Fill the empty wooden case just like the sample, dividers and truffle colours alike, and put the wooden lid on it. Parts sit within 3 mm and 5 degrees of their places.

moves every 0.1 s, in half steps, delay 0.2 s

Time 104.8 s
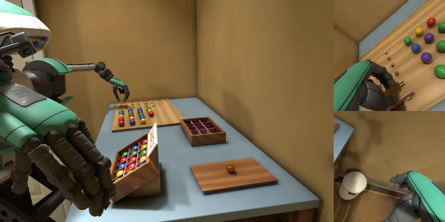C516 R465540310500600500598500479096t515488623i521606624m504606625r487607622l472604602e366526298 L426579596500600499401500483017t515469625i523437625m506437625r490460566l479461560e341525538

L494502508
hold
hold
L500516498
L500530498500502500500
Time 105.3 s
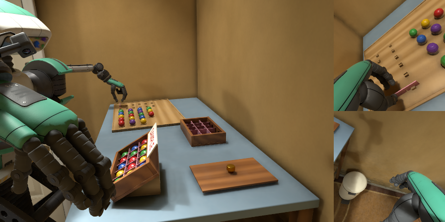C516 R465540310500600500598500479096t515488623i521606624m504606625r487607622l472604602e366526298 L424580598500600500402500481017t515469625i523437625m506437625r490460566l479461560e341525537

L501536498
L502532500
L500520498
hold
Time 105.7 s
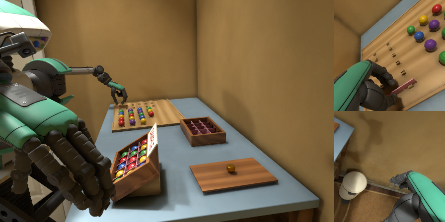C516 R465540310500600500598500479096t515488623i521606624m504606625r487607622l472604602e366526298 L424585598500600500402500481017t515469625i523437625m506437625r490460566l479461560e341528538

hold
hold
Lt500494500i500505500m500505500
hold
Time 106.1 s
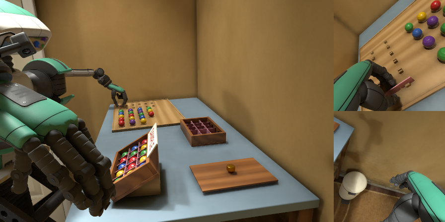C516 R465540310500600500598500479096t515488623i521606624m504606625r487607622l472604602e366526298 L424587598500600500402500482017t515469625i523437625m506437625r490460566l479461560e341528538

Lt500494500i500505500m500505500
Lt500495500i500505500m500505500
Lt500495500i500505500m500505500
Lt500495500i500506500m500505500
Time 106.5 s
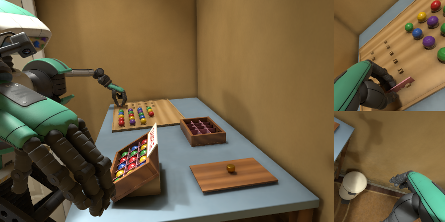C516 R465540310500600500598500479096t515488623i521606624m504606625r487607622l472604602e366526298 L424587598500600500402500482005t515462625i524443626m506443625r490460566l479461560e341528538

L500490500t500498500i500503500m500501500
L500476500t501494498i499502499m500501499r500500499l500500499
L502458500500502500500t501489496i499503498m500503498r500500497l500500497
L505442495500506500500t501488495i499504497m500504497l501500497
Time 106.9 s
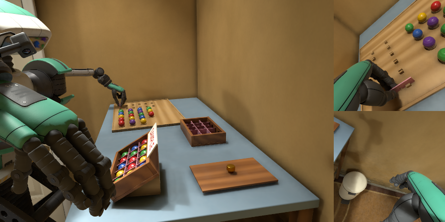C516 R465540310500600500598500479096t515488623i521606624m504606625r487607622l472604602e366526298 L424585598500600500402500482000t515460625i524446626m506446626r490460566l479461560e341527538

L519440475500514498500t501489496i499506498m500506497r500500497
L541450445500522498500r500500497l501499497
L560468422500530498500t501490497
L572482411500532498500r500500497
